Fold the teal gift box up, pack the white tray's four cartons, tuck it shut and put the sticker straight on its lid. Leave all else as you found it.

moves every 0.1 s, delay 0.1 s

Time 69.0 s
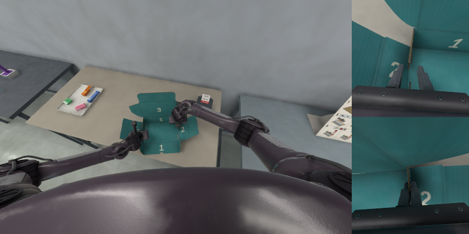C558 R503691349499595530600500503002e570604291 L443689333496573568600500505030e385597253

R501502498505500501500 L503500454517500500500
L503501460516500500500
L502500464514500501500
L502499472511500501500
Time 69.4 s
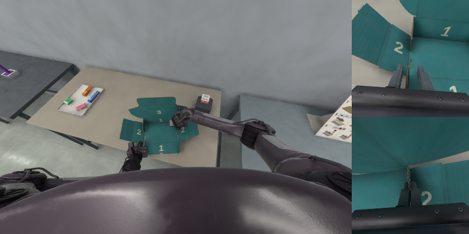C558 R503691348499592539600500503002e574604291 L444689314497557582600498505030e388603247

L502499481507500500500
L502499490504499500500
hold
hold
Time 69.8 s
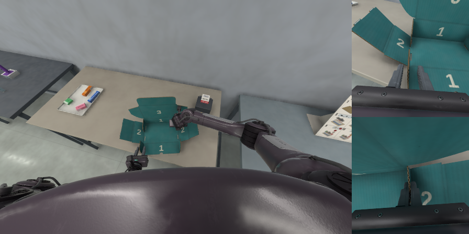C558 R503691349499592539600500503002e574604291 L445689306497547588600498505030e392608243

hold
hold
hold
L501499499500500500470
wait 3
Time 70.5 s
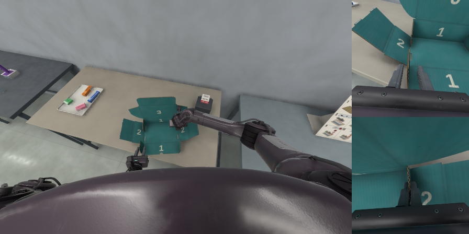C558 R503691348499592539600500503002e574604290 L445689305496547588600498505030e393608242

hold
hold
hold
hold
